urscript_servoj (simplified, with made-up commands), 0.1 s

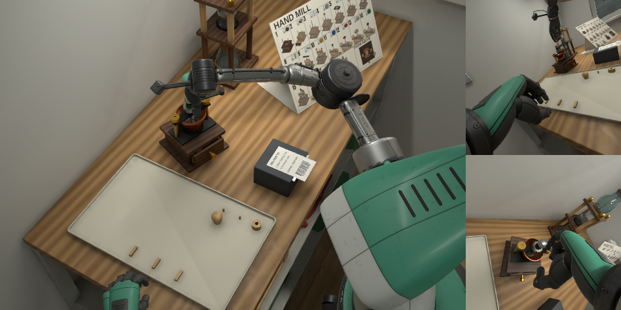R joints 133 54 -102 86 68 -103 84, 590 -382 1073, 1 -1 -100, 48 -88 1, 26, tips 16 19 106, 16 75 107, 6 44 74, -10 40 66, -21 39 60. L joints 67 48 -43 94 115 -57 -35, 564 85 967, 1 -55 -83, -41 76 -51, 16, tips 15 -32 124, 21 -62 125, 4 -62 125, -13 -63 122, -28 -65 109. Torso joints 172. Base. Camera 256 473 2004, 16 -61 -78, -97 -25 -1
right: servoj([2.3300, 0.9406, -1.7812, 1.5006, 1.1925, -1.8052, 1.4631])
right: rq_move(186)
right: set_thumb([0.016, 0.019, 0.106])
right: set_index([0.016, 0.075, 0.107])
right: set_middle([0.006, 0.044, 0.074])
right: set_ring([-0.010, 0.040, 0.066])
right: set_little([-0.021, 0.039, 0.060])
left: servoj([1.1709, 0.8397, -0.7568, 1.6480, 2.0039, -0.9956, -0.6047])
left: rq_move(213)
left: set_thumb([0.015, -0.032, 0.124])
left: set_index([0.021, -0.062, 0.125])
left: set_middle([0.004, -0.062, 0.125])
left: set_ring([-0.013, -0.063, 0.122])
left: set_little([-0.028, -0.065, 0.109])
set_torso([0.172])
set_base([0.000, 0.000, 0.0000])

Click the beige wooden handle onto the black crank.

right: servoj([2.3212, 1.0102, -1.7587, 1.6635, 1.2110, -1.7578, 1.4204])
right: rq_move(187)
right: set_thumb([0.016, 0.018, 0.106])
left: servoj([1.1717, 0.8399, -0.7570, 1.6486, 2.0030, -0.9953, -0.6039])
left: set_thumb([0.015, -0.031, 0.124])
left: set_middle([0.004, -0.063, 0.125])
left: set_little([-0.028, -0.064, 0.109])
set_base([0.000, 0.000, 0.0002])
